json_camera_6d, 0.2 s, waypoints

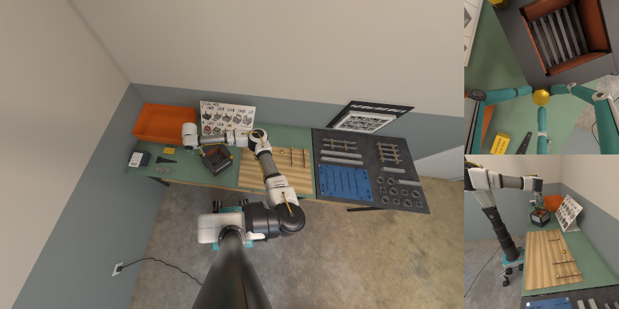R -232 -14 1110, 0 39 92, -26 89 -38, 37, tips 0 -25 199, 21 12 200, -21 13 199. Base. Camera 1973, 0 -39 -92
{"arm": {"position": [-0.232, -0.014, 1.110], "rotation": [0.964, 0.244, -0.102, -0.265, 0.888, -0.376], "gripper": 0.037, "thumb": [0.000, -0.025, 0.199], "index": [0.021, 0.012, 0.200], "middle": [-0.021, 0.013, 0.199]}, "base": [0.000, 0.000, 0.000]}

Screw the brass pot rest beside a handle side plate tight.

{"arm": {"position": [-0.232, -0.014, 1.110], "rotation": [0.916, -0.369, 0.157, 0.401, 0.843, -0.358], "gripper": 0.036, "thumb": [0.000, -0.024, 0.200], "index": [0.021, 0.012, 0.200], "middle": [-0.021, 0.013, 0.199]}, "base": [0.000, 0.000, 0.000]}
